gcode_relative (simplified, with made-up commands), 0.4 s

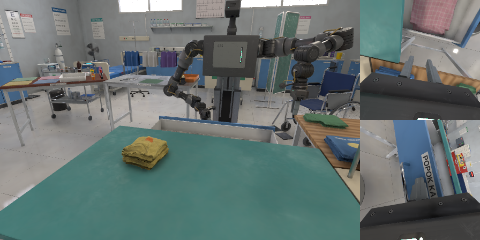R 246 -71 712, 73 58 -36, 44 0 90, 0. L 461 370 927, 7 0 -100, -100 0 -7, 33. Base. Camera 1576 63 1277, -89 -25 -37, -27 96 0

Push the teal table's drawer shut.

T1 G91 G1 X30.6 Y-0.1 Z0.0
